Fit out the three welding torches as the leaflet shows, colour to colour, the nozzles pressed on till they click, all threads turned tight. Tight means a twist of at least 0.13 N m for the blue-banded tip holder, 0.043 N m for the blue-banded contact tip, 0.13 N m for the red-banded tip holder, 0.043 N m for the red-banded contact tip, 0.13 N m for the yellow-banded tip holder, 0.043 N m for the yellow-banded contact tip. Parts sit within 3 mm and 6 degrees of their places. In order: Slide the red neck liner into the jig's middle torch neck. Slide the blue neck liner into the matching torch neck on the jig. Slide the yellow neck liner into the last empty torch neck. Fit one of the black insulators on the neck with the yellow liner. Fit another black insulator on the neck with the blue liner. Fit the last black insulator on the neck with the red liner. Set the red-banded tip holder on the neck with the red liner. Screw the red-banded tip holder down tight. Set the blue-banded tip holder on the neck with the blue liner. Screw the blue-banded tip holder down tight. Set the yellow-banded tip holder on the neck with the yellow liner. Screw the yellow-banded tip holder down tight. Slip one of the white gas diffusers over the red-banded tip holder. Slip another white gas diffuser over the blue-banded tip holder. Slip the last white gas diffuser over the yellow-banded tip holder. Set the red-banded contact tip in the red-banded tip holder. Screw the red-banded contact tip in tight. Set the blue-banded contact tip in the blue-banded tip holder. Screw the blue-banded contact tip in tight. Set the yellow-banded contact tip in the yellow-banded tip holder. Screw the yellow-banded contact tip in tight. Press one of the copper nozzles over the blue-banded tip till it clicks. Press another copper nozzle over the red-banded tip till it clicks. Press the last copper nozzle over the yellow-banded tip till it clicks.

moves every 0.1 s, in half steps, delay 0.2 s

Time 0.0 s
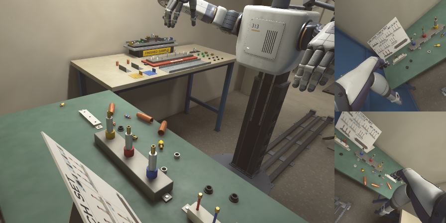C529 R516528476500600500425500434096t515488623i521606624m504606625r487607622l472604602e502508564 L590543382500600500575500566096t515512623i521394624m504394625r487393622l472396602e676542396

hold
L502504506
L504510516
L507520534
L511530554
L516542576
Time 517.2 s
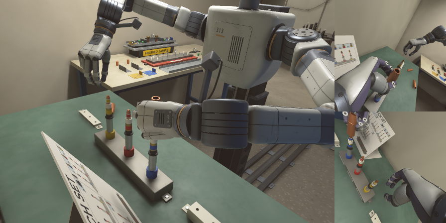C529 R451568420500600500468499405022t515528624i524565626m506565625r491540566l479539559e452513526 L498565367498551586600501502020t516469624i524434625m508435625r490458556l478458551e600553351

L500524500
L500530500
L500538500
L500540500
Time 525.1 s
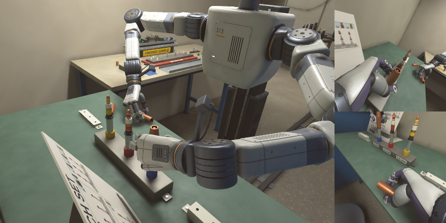C529 R483621458546587482464500407032t515523624i524569625m506572625r491540566l479539559e461540561 L498586367497553585600501502038t515480624i524427625m506427625r490459566l479461560e600561353

Rt500499500i499502500m500496500
Rm500496500
Rm500496500
Rm500496500
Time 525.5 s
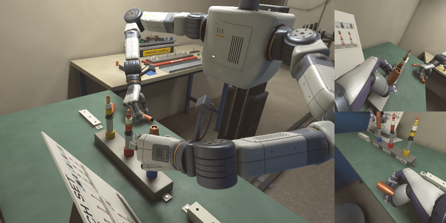C529 R483621458546587482464500407028t515524624i524568625m506567625r491540566l479539559e461540561 L498586367497553585600501502038t515480624i524427625m506427625r490459566l479461560e600561353

Rm500496500
Ri500501500m500496500
Rm500498500
Rt501516496i500493498m500494497r500500499l500500499
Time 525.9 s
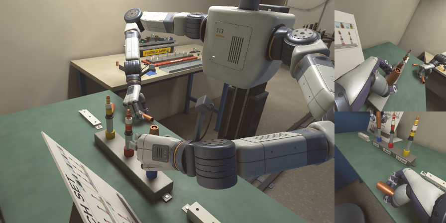C529 R483621458546587482464500407028t515523624i523569625m506563625r491540566l479539559e461540561 L498586367497553585600501502038t515480624i524427625m506427625r490459566l479461560e600561353

Rt503531490i499485497m499488494r500500497l500500497
Rt505541482i498480494m499482490
Rt504537483i498483494m499480489r500500497
Rt504537484i497482494m499478489r499500497l501501498
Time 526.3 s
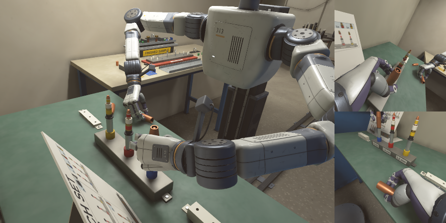C529 R483621458546587482464500407021t516528624i524566625m506562625r491540564l479539558e461540561 L498586367497553585600501502038t515480624i524427625m506427625r490459566l479461560e600561353

Rl501501498
Rt504537483r500500497l501501498
Ri498483494r500501497l500500498
R498498500
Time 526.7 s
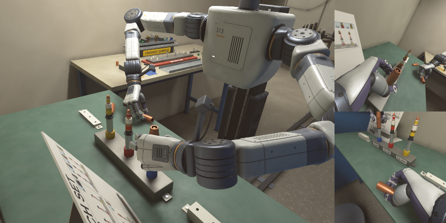C529 R483621458546587482464500407020t515528624i523565625m506562625r490540561l479540555e461540561 L498586367497553585600501502038t515480624i524427625m506427625r490459566l479461560e600561353

R498492500r500501497l500500498
R500482496502494502500
R506472490504486506500
R510462482504474512500t503537483m500478488r499501499l500501499e486480476
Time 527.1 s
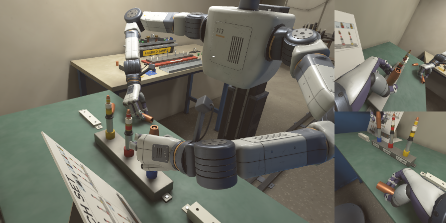C529 R483620458546587482464500407020t516528624i523565625m505562625r490541558l479540553e462540562 L498586367497553585600501502038t515480624i524427625m506427625r490459566l479461560e600561353

R511454474506462518500e477472462
R515452470506454522500
R517452466507448526500r500501499l500501499
R519454466503446526500
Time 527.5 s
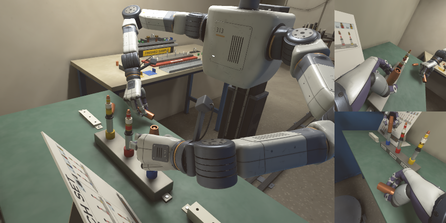C529 R485612455540592495484501401019t515529624i523565625m501561625r490542556l478541552e459536557 L498586367497553585600501502038t515480624i524427625m506427625r490459566l479461560e600561353

R519454466501446526500
R519454470499446526500e483470438
R519454470495446526500e485466444
R519454470493446526500t502537483r500501500
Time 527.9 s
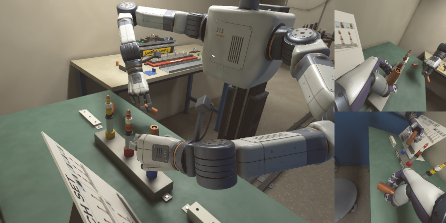C529 R488603449521597508521504402019t515528624i522565625m501561625r490543556l478542551e454531546 L498586367498553585600501502038t515480624i524427625m506427625r490459566l479461560e600561353

R519454470490444524500
R519458472488444522500
R519456472486446522500
R515456470482452522500m504478488
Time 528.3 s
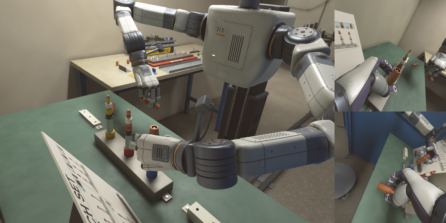C529 R491594443500600507556506418019t514528624i522564625m501561625r490543556l478542551e451525534 L498586367497553585600501502038t515480624i524427625m506427625r490459566l479461560e600560353

R511458464480462522500
R503458456478480524500t502537484e503468470
R495460446475500527500
R487462436473516531500
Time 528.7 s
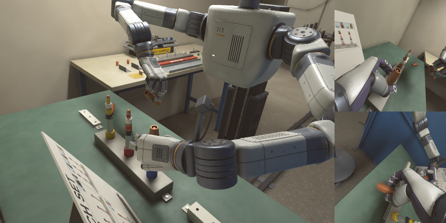C529 R493585435484598492578508438020t514528624i523564624m504562625r490543556l478542551e451522527 L498586367497553585600501502038t515480624i524427625m506427625r490459566l479461560e600560353

R485464428473528533500
R482464422473534535500
R482464420475534537500
R480462418477534538500
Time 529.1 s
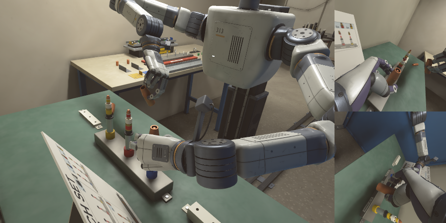C529 R489578421461589479567512427020t513528624i523563624m505562625r490543556l478542551e452514519 L498586367497553585600501502038t515480624i524427625m506427625r490459566l479461560e600561353

R480464418481534540500
R480466418483534542500
R480468418485534542500
R483474428489530538500
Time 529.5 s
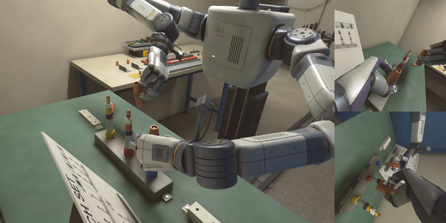C529 R484570405434572479545516412020t513528624i523563624m505562625r490543556l478542551e455509501 L498586367498553585600501502038t515480624i524427625m506427625r490459566l479461560e600561353

R485484442493524532500
R489494462496516522500
R494502478498510514500e523496462
hold
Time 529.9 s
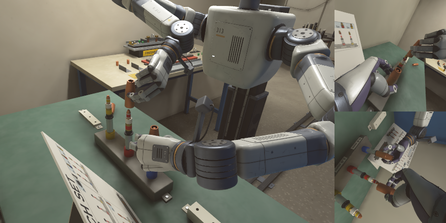C529 R480565392415552489523518404020t513528624i523563624m505562625r490543556l478542551e463506481 L498586367497553585600501502038t515480624i524427625m506427625r490459566l479461560e600561353

R500500498
Rt505538483
hold
hold
R500500500
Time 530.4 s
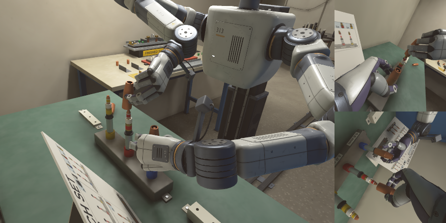C529 R480565390413549492520519404020t513528624i523563624m505562625r490543556l478542551e466506475 L498586367497553585600501502038t515480624i524427625m506427625r490459566l479461560e600561353

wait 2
R500500500498500498500
R500500500498500494500
R500498502498500490500
R500498502498500488500
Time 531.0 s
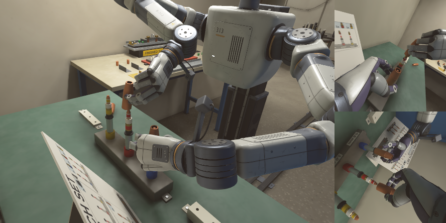C529 R480565390413549491520518404020t513528624i523563624m505562625r490543556l478542551e466506476 L498586367497553585600501502038t515480624i524427625m506427625r490459566l479461560e600561353

R500500502498500488500
R500502502498500488500
R500506502498500492500
R500512500
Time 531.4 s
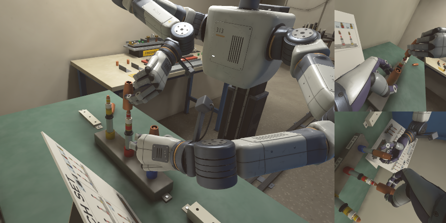C529 R480565390417555491521515403020t513528624i523563624m505562625r490543556l478542551e464507478 L498586367497553585600501502038t515480624i524427625m506427625r490459566l479461560e600561353

R500522500
R502530500
R502536500
R500540500
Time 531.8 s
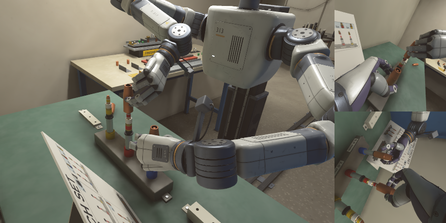C529 R480568390419558490521513403020t513528624i523563624m505562625r490543556l478542551e463509479 L498586367497553585600501502038t515480624i524427625m506427625r490459566l479461560e600561353

R500542500e500520490
R500542500e502522488
R502542500t506538483m500477487e500522490
R500540500e500526490
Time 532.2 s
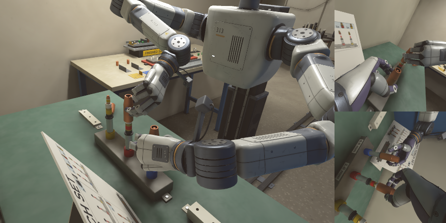C529 R480576390419558490521513403020t513528624i523563624m505562625r490543556l478542551e463514477 L498586367497553585600501502038t515480624i524427625m506427625r490459566l479461560e600561353

R500534502e500522492
R500526502e500518494
R502520500e500512496
R502522500e500512496
